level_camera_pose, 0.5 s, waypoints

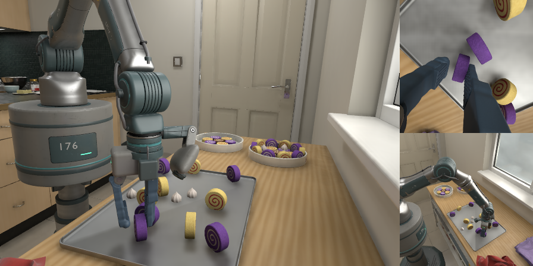R -100 288 462, 0 100 0, 93 0 36, 31. Base. Camera 335, 1 23 97, 100 -3 0
R475572366500600500593500536031 B500500500

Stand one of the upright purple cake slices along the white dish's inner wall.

R474573365500600500593500536022
